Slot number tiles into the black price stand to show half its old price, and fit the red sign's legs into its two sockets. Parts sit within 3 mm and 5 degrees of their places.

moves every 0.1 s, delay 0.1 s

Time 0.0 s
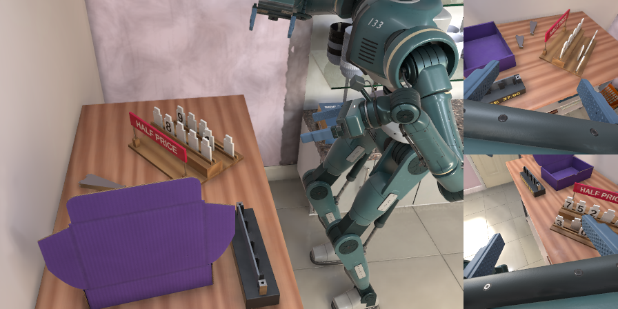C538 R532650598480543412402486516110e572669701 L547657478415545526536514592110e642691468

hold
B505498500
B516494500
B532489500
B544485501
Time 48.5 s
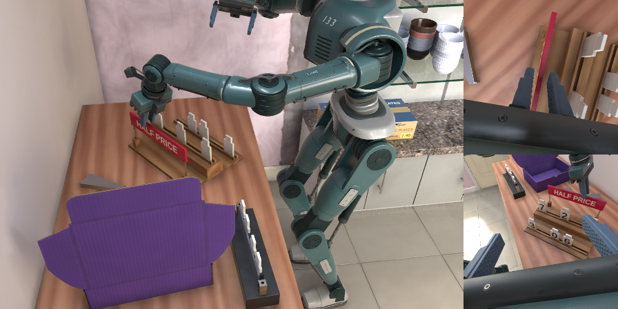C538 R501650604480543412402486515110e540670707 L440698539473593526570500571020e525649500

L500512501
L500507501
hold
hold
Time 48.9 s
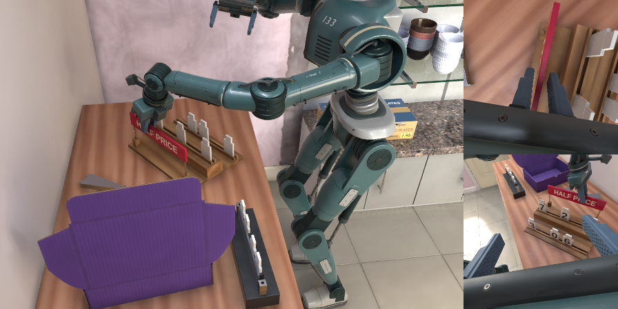C538 R501650604480543412402486515110e540670707 L440703540473593526570500571020e525651501

hold
L500500500500500500480
hold
hold
hold
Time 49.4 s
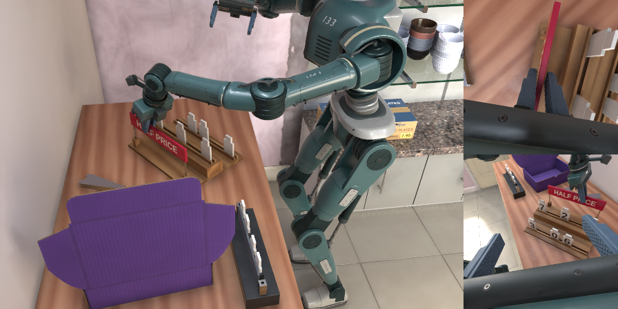C538 R501650604480543412402486515110e540670707 L440703540473593526570500571007e525651501

hold
hold
L500495500
L500487500
L500479500
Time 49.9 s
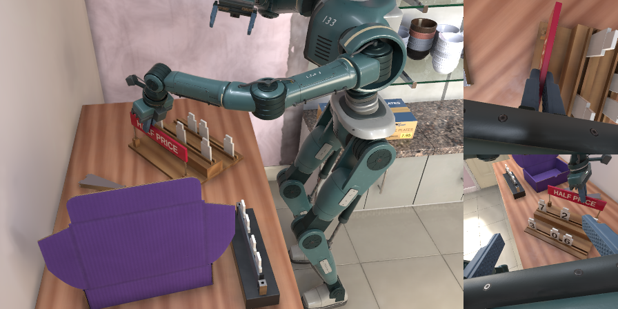C538 R501650604480543412402486515110e540670707 L440702540473593526570500571006e525650500

L501477500
L500482499
L500491499
hold
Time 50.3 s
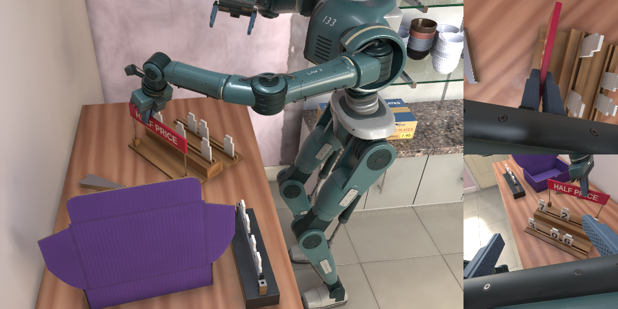C538 R501650604480543412402486515110e540670707 L440694539473593527570500571006e525647500

hold
hold
L500489500
L502476499
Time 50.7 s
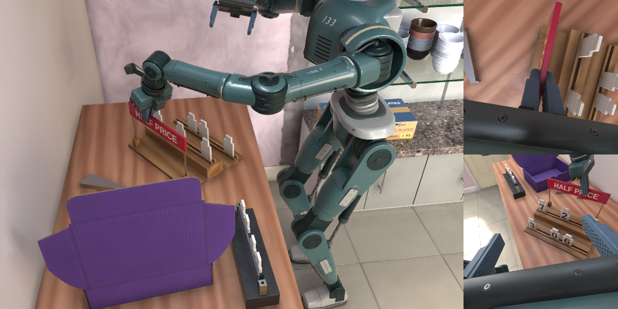C538 R501650604480543412402486515110e540670707 L440692539473593527570500571006e525646500

L510462492500502500500
L521456484500504499500
L534461472500507499500
L545472464500509499500e533490453
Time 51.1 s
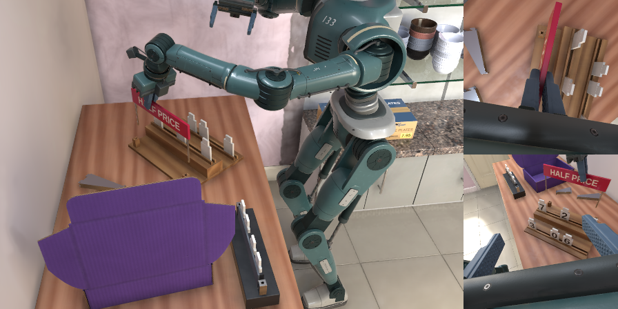C538 R501650604480543412402486515110e540670707 L448676533475593528574500567006e529639491

L552484459500511499500
L555491457500511499500
L555498457500511499500
L554501456501511499500
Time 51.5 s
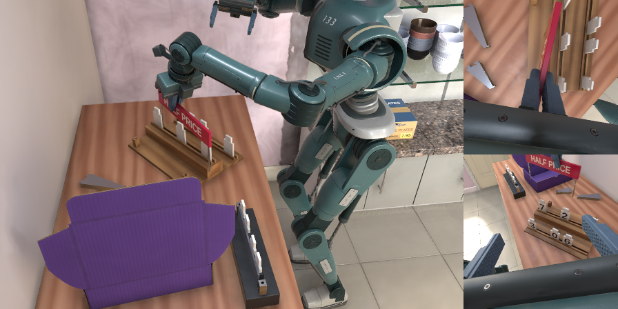C538 R501650604480543412402486515110e541669707 L469671516479593531583501555006e547639471

L553502453501511499500
L551502451500511499500
L547501448500511499500
L544501446500511499500
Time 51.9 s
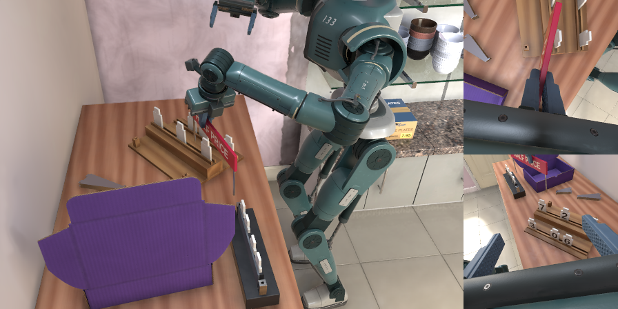C538 R501650604480543412402486515110e541669707 L490671496484592535591500542006e568641459

L539501443500510499500
L534500440500510499500
L529501437500510499500
L525503437500510499500
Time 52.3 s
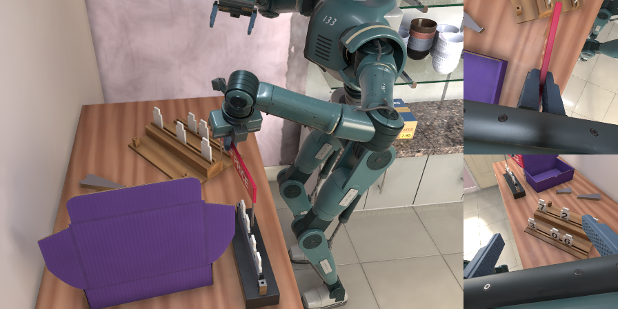C538 R501650604480543412402486515110e541669707 L505671471489592537596500528006e582642456

L521512442499507500500
L517522451499504500500
L510527470
L503525489
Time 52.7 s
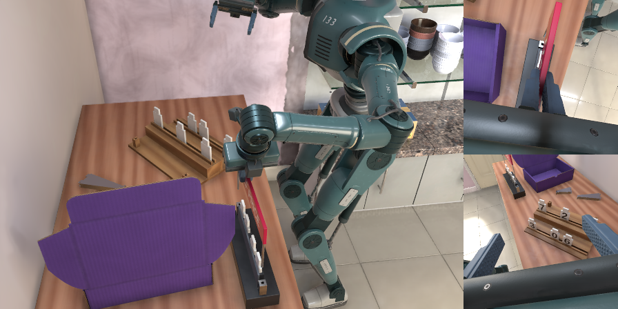C538 R501650604480543412402486515110e541669707 L512678451492592538598500521006e585643455

L500516499
L500506501
L500500500500501500500
hold
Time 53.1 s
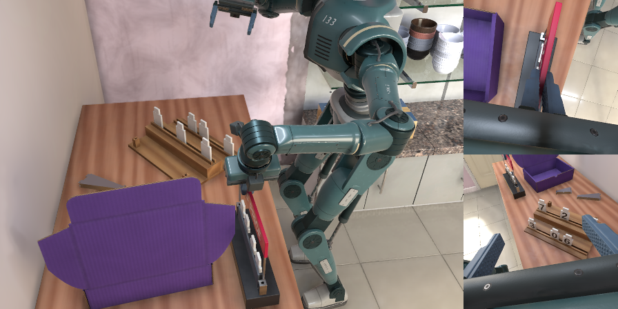C538 R501650604480543412402486515110e541669707 L512683451492592537598500520006e586643455

L499500500500500500500
hold
L500502501
L500504502
L500505502
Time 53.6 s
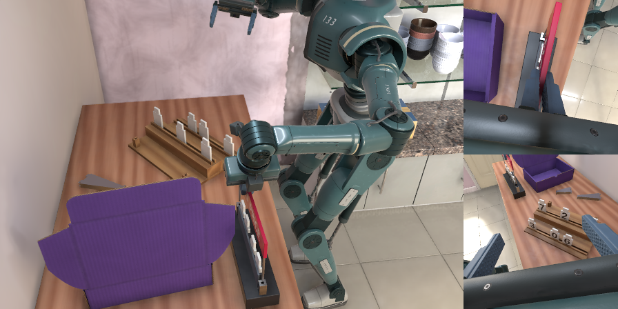C538 R501650604480543412402486515110e541669707 L512683451492592538598500520006e586644455

L500505501
L500506500
L500506500
L500506500e503497499
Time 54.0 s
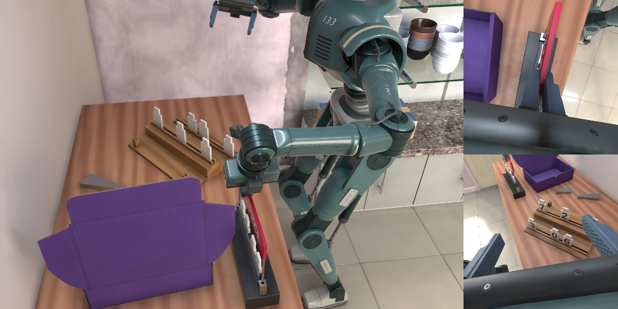C538 R501650604480543412402486515110e541669707 L512686451492592538598500520006e586644455

L500505500
L500503500
hold
hold
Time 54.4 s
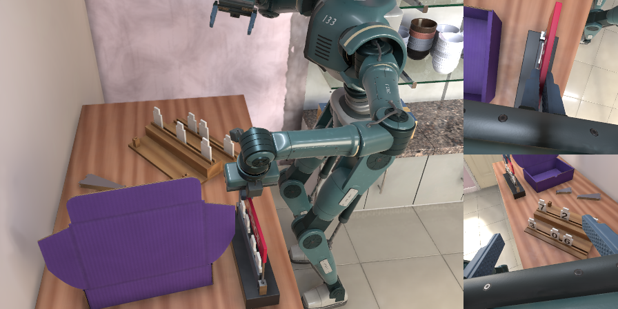C538 R501650604480543412402486515110e541669707 L512688451492592537598500520006e586643455

hold
hold
L500504500
L500509500
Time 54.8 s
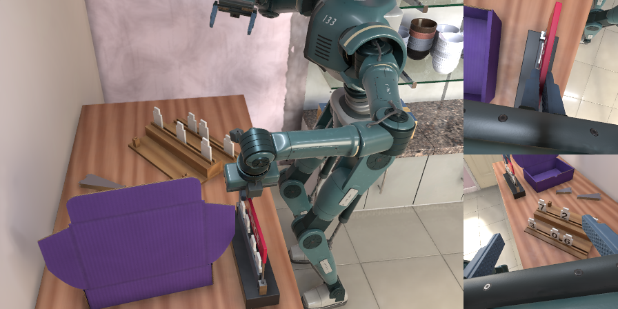C538 R501650604480543412402486515110e541669707 L512688451492592537598500520006e586643455

L500513500
L500514501
L500511501
L500506501
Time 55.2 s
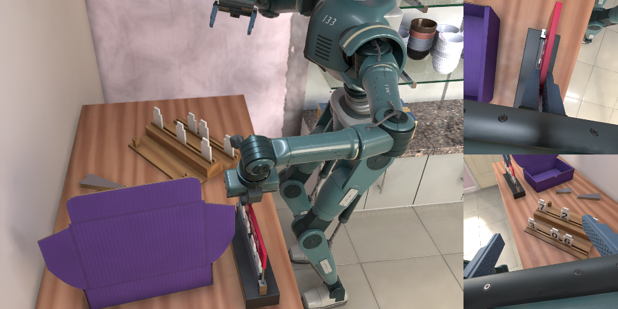C538 R501650604480543412402486515110e541669707 L512693451492593537598500520006e587644455

L500502500
L500501500
hold
hold
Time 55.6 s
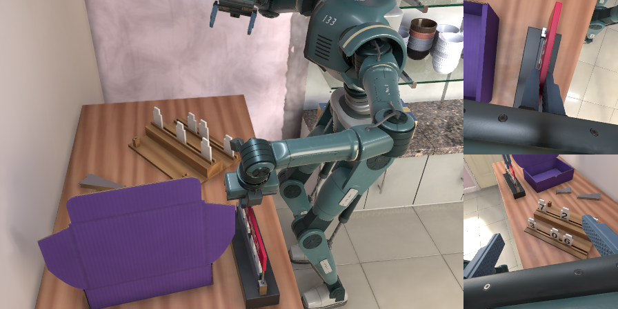C538 R501650604480543412402486515110e541669707 L512694451492593537598500520006e587644455

hold
L500502500501500500540
L500502500501500500540
L500501500500500500540
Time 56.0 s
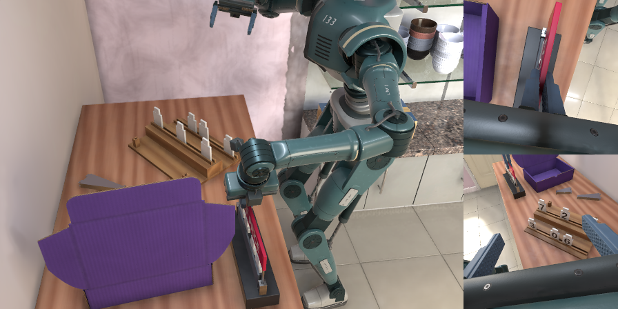C538 R501650604480543412402486515110e541669707 L512694452492592537598500520014e587645455

hold
hold
hold
hold
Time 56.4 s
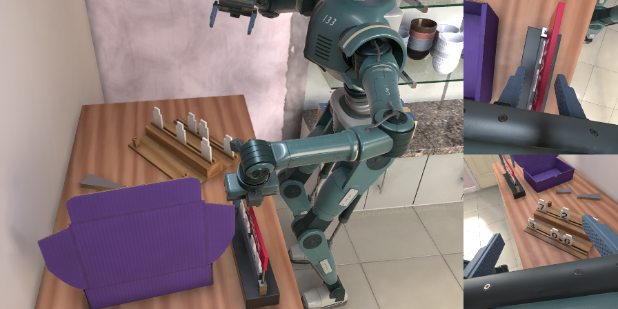C538 R501650604480543412402486515110e541669707 L512694452492593537598500520050e587644455

hold
L500499500
L500492500
L500483500
L503469503
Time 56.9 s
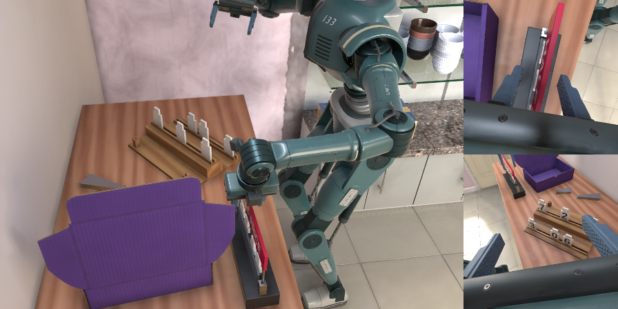C538 R501650604480543412402486515110e541669707 L512692451492592537598500521050e587644455

L508458509
L521461521
L535472534
L542484541
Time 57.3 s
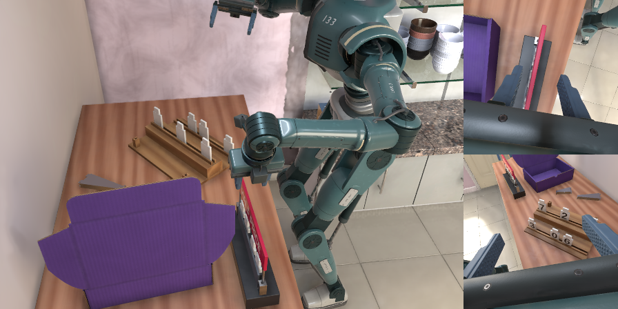C538 R501650604480543412402486515110e541669707 L518677458492593537598500520050e596641454

L541491541501500500500
L532496534
L522498524
L512499513
